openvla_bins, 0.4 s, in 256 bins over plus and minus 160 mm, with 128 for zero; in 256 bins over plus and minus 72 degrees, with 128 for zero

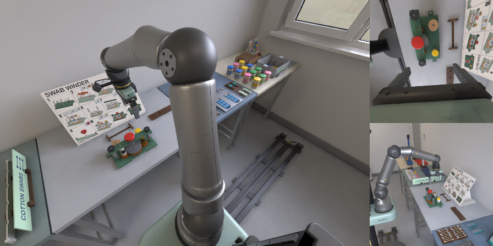R -243 -65 665, 0 68 74, -63 -57 52, 110. Base. Camera 675, 0 -68 -73

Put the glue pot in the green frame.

done
